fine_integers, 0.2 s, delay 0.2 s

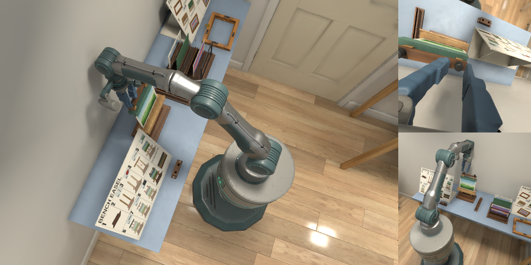R 585 -237 317, -17 20 -97, 40 91 12, 32. Base. Camera 427 320 1525, -10 -33 -94, -99 5 9
58480,-23713,31677,-5811,-28681,-2438,3238,0,0,0

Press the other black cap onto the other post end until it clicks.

55408,-26611,33666,-6019,-29495,-1494,3239,2,0,0
